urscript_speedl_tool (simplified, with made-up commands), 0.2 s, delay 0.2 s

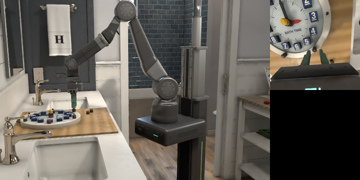R -320 338 1468, 0 100 0, -10 0 100, 31. Base. Camera 1315, 0 17 98, 100 0 0

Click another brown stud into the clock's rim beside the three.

speedl(in_tool([-0.147, 0.092, 0.052, 0.00, 0.00, 0.00]), a=5)
rq_move(184)
set_base([0.000, 0.000, 0.00])
